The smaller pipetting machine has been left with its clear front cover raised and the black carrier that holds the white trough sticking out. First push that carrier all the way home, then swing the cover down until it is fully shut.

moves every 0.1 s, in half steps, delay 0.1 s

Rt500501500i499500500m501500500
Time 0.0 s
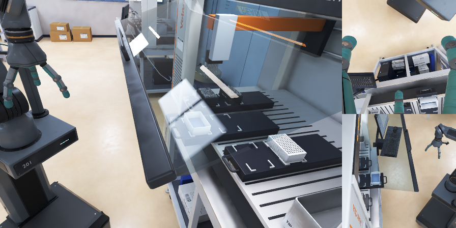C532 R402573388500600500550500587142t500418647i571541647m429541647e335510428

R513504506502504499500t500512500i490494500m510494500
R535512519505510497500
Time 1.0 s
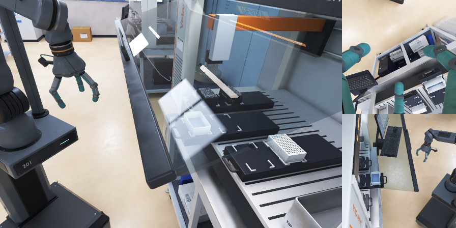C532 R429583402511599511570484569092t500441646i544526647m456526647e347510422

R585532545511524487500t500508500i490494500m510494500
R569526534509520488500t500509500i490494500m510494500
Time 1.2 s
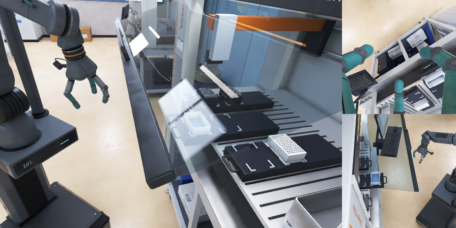C532 R436586407516598514575479563079t500446646i539522647m461522647e352511421

R547518524t500510500i490494500m510494500
R526510512t500512500i490494500m510494500
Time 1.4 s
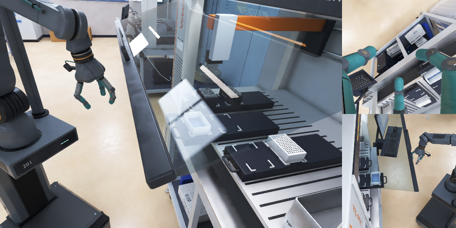C532 R442588409519597515577476559067t500452647i533519647m467519647e355511420

Rt500512500i491495500m509495500
Rt500512500i495497500m504497500
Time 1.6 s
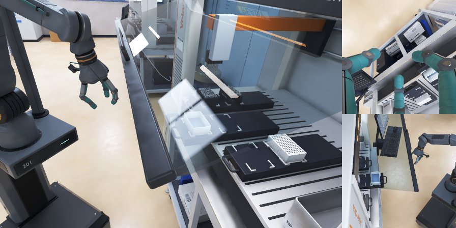C532 R444589410520597515578475557057t500457647i529517647m471517647e357511420

Rt500512500i496498500m503498500
Rt500503499i495497498m505497498
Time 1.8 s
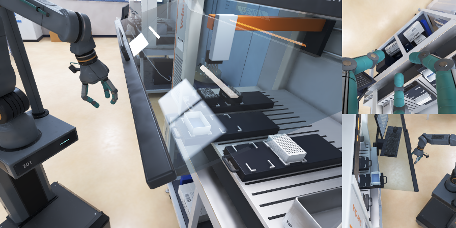C532 R444589411521597515578474557043t500466647i524514647m476514647e357511420

Rt500512496i482489492m519489492
Rt500505499i494497498m506497498
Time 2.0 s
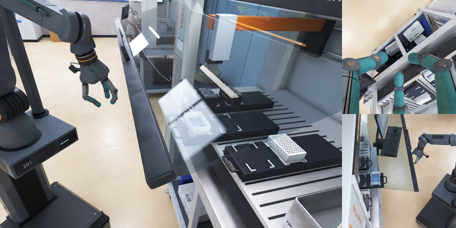C532 R444589411521597515578474557037t500470646i521512646m478512646e357511420

Rt500515496i485492493m514492493
R499496498t500498502i510506504m490506504
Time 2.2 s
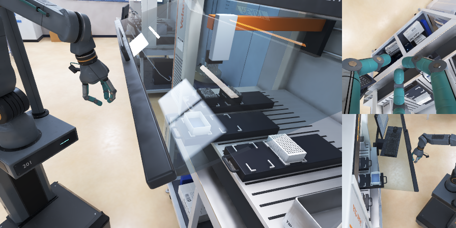C532 R444589411521597515578474557019t500476644i513507643m487507643e357511420

hold
Rt500493503
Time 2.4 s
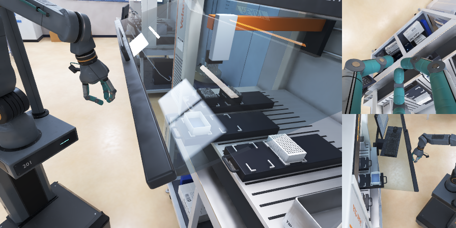C532 R444589411521597515578474557019t500479644i513508643m486508643e357511420

hold
hold
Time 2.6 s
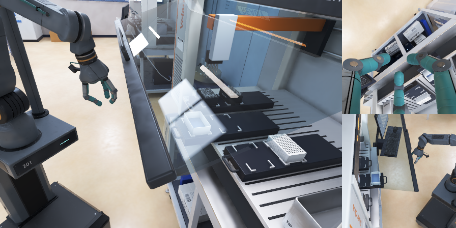C532 R444589411521597515578474557034t500474646i521512646m479512646e357511420

R499500498
R499508498e500508500
R499520498e500520500
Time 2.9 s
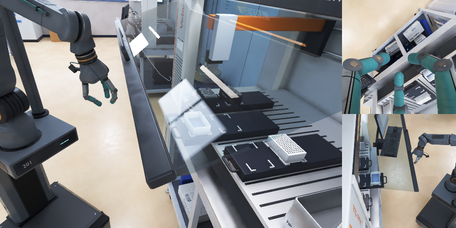C532 R444589411521597515578474557035t500474647i522513646m478513646e357511420

R499536498e500538500
R499552498e502550499
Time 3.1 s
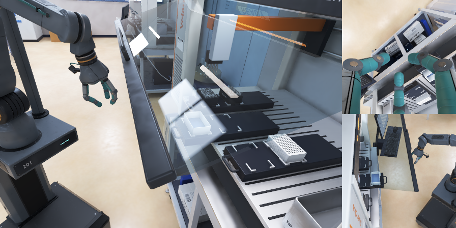C532 R444590411521597515578474557035t500474647i522513646m478513646e357512420

R499566498e502556499
R499566498e502558499
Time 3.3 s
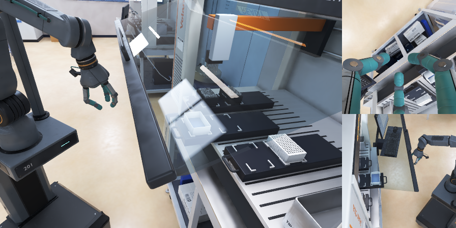C532 R444593411521597515578474557035t500474647i522513646m478513646e357516420

R499562498e502558499
R499558498e500558500
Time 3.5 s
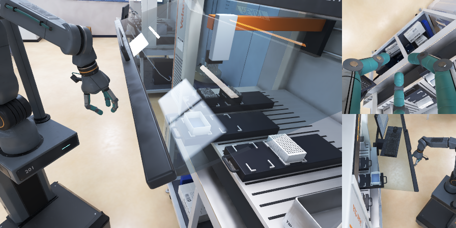C532 R444599411521597515578474557035t500474647i522513646m478513646e357520420

R499558498e500558500
R500558500e500558500
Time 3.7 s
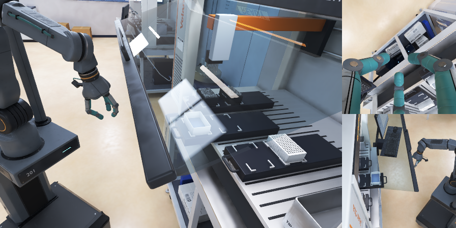C532 R444604410521597515578474557035t500474647i522513646m478513646e357525420

R500556500e500558500
R500556500e500558500
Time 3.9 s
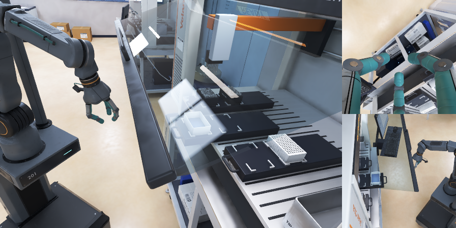C532 R444608410521597515578474557035t500474647i522513646m478513646e357529420

R499556498e500558500
R499556498e500558500
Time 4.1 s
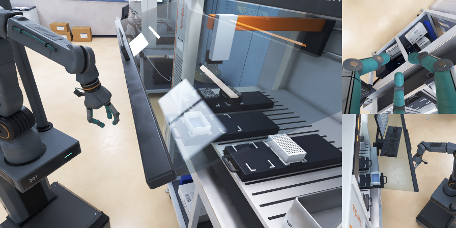C532 R444613411521597515578474557035t500474647i522513646m478513646e357534420

R499556498e500558500
R499552498e498558501
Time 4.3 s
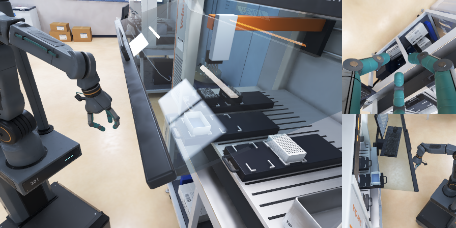C532 R444617411521597515578474557035t500474647i522513646m478513646e357538420

R499544498e498558501
R499530498e497544502
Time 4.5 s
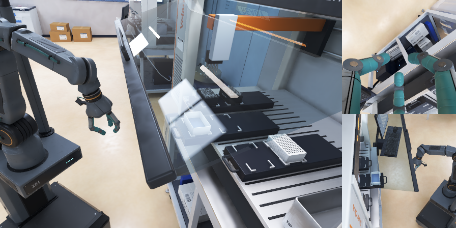C532 R444621410521597515578474557035t500474647i522513646m478513646e357542420

hold
hold
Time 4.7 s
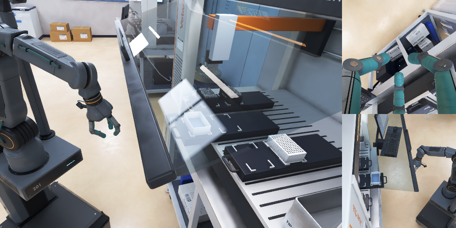C532 R444625410521597515578474557035t500474647i522513646m478513646e357547420

hold
hold
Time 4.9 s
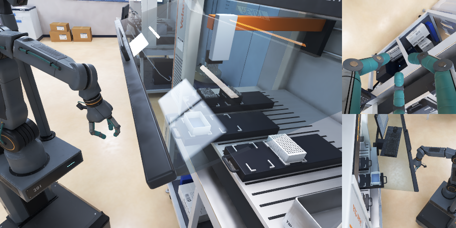C532 R444625410521597515578474557035t500474647i522513646m478513646e357548420

R520516514504508495500
R544530527509516488500
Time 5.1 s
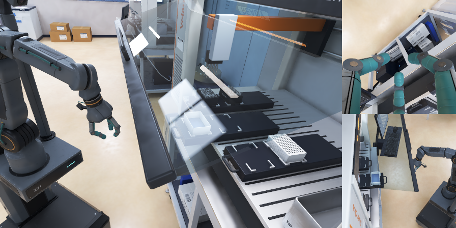C532 R444625410521596515578474557035t500474647i522513646m478513646e357548420

R573548545512524481500
R594558556515530475500
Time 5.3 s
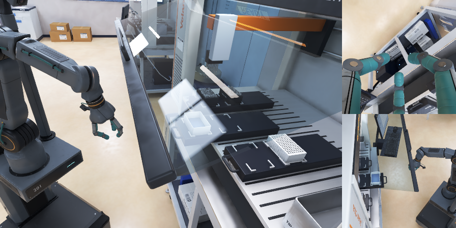C532 R448628413525595516579470553036t500474647i522513646m478513646e358548420

R607562562514532473500
R616560566514532473500
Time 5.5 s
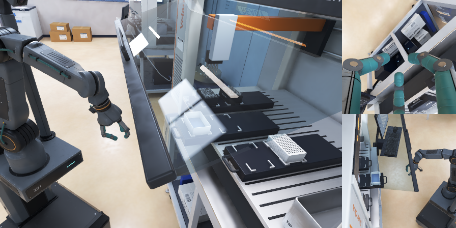C532 R456632417532593518581463545036t500474647i522513646m478513646e361549420

R622556565512530474500
R628552563511528475500
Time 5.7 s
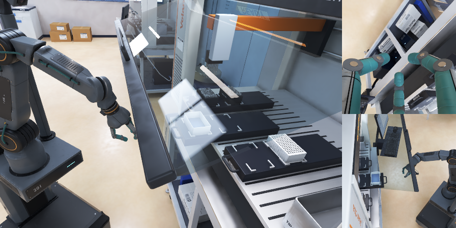C532 R465637422540590518582457537036t500474647i522513646m478513646e366550420

R632546561509524476500
R634538557507520480500
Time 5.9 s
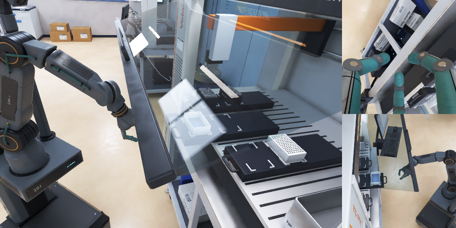C532 R475641427546587517582451530036t500474647i522513646m478513646e373552421

R628528552504514484500
R617518544505510488500
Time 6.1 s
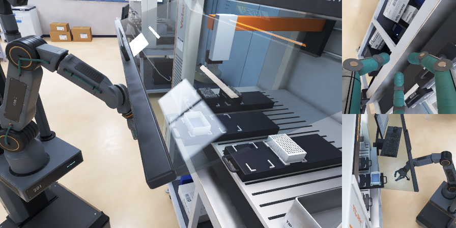C532 R483643430550585516581447526036t500474647i522513646m478513646e381555423

R597510533502506492500
R580504525
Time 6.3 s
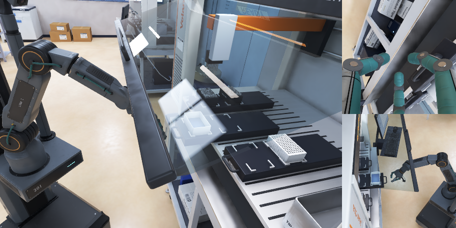C532 R495646435554583515580444522036t500474647i522513646m478513646e388559424

R568500520
R567500518
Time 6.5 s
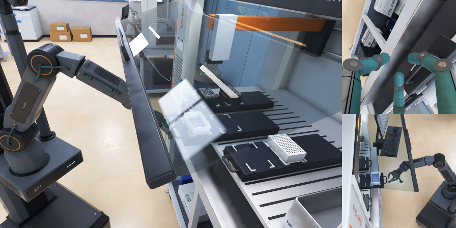C532 R501646437555582515580443521036t500474647i522513646m478513646e393562425

R577498520
R588498522
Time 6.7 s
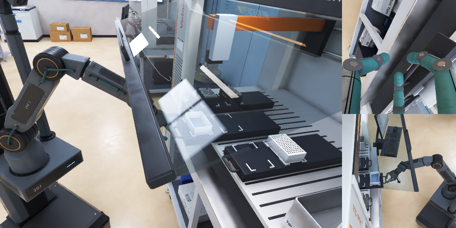C532 R506646438555582515580443521035t500474647i522511646m478512646e397564426

R597498526i501503501
R600498527
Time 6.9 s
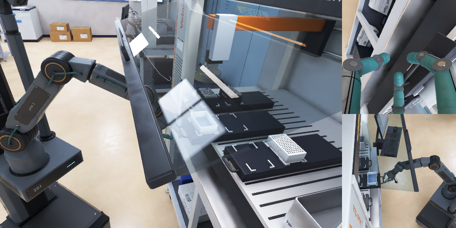C532 R513646440555582515579443521035t500474647i522511646m478512646e402568427

R597498526m500502501
R590500523i501504501
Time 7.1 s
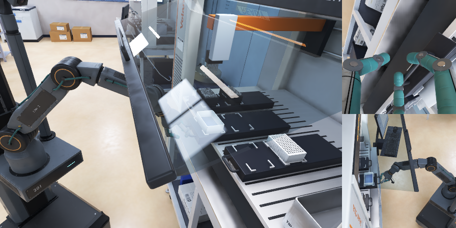C532 R520646442555582515580443521035t500474647i522511646m478512646e408573428

R579498520
R568498516i501504501
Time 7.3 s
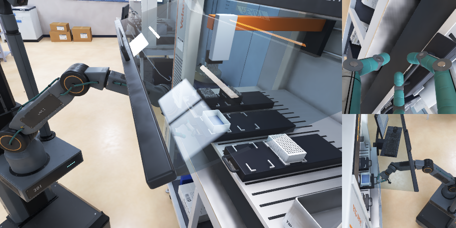C532 R527646444555582515580443521035t500474647i522512646m478513647e414579429

R555498514
R543498509i501504501
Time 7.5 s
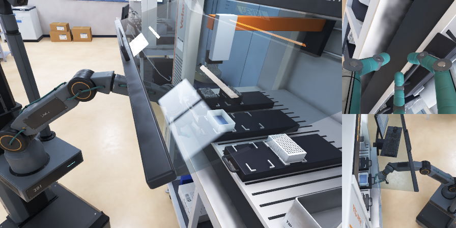C532 R533646446555582515580443521035t500474647i522512646m478513647e419585430

R529498506
R518498503
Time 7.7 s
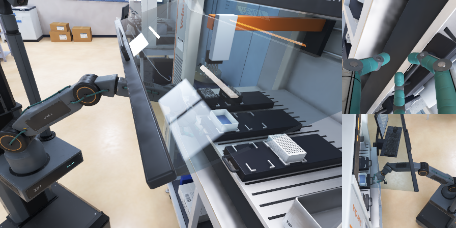C532 R536646446555582515579443521036t500474647i522513647m478513647e423590431

R510498501m500499500
R507498500
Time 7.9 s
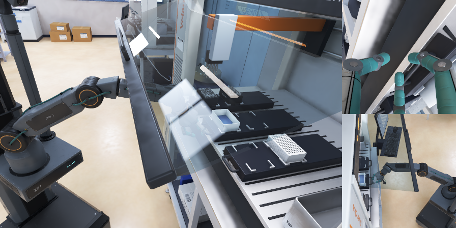C532 R538646447555582515579443521036t500474647i523513647m478514647e424593431

R505498501
R505498501
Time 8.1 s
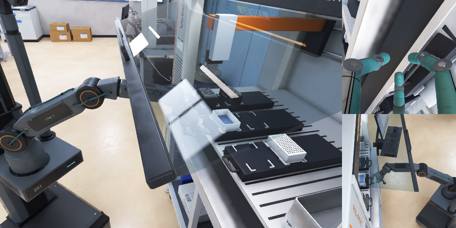C532 R538646447555582515579443521036t500474647i523513647m478513647e425594431

hold
R504498500
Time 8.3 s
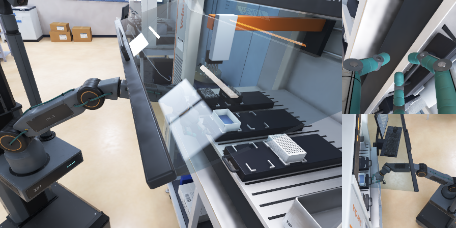C532 R539646447555582515579443521035t500474647i522513647m478513647e425595431

R504498500
R505498501
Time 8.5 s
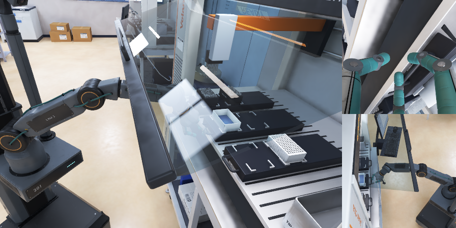C532 R539646447555582515579443521035t500474647i522512646m478512647e426595431

R505498501i501506501
R507500500m500502500
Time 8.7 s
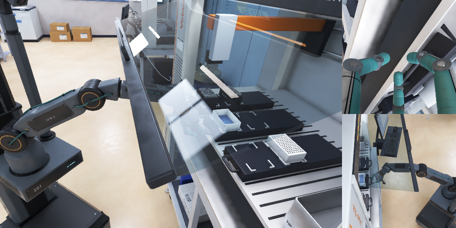C532 R539646447555582515579443521034t500474647i522510646m478511647e426596431

Ri501508502m500503500
Rm500504500
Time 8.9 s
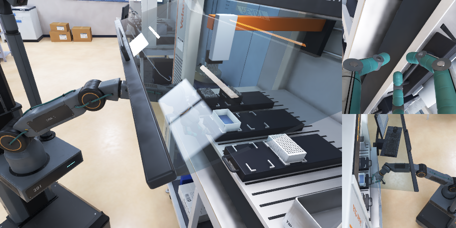C532 R539646447555582515579443521034t500474647i522510646m478510647e426596431

Ri502510502m499505500
Ri502511502m499506500
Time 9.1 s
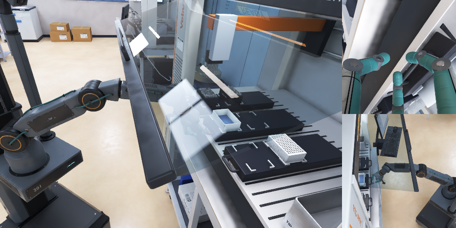C532 R539646447555582515579443521033t500474647i522509646m478510646e426597431

Ri502512502m499507501
Ri502513502
R502500499i502514502m499508501
R486492492m499508502
R464482482499502498500i502515502m499508502
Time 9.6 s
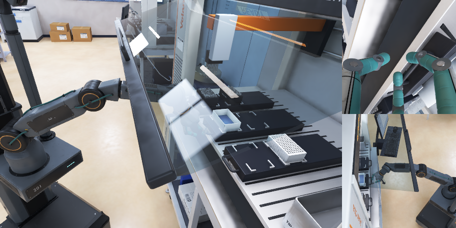C532 R539646447555582515579443521034t500474647i522510646m478511646e426596431

R432462468501502495500m499507502
R403444458502502492500m499502500
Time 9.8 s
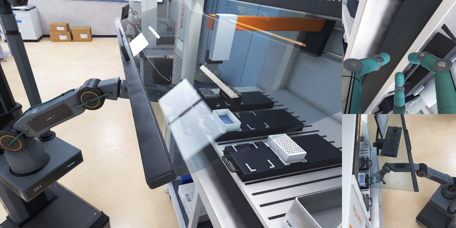C532 R538646447555582515579443522038t500474647i523515647m478516647e425593431

R384428450503500489500i500497500m500496500
R381416448505500488500i499491499m500495499
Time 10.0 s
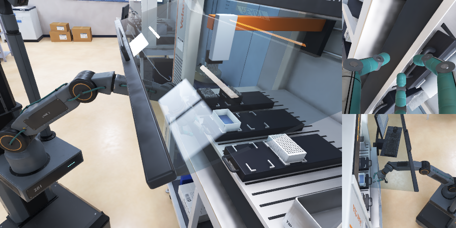C532 R532642444557581515578441521043t500474647i524523648m477518647e418584429

R382408447505500485500i499490499
R385402447504500484500
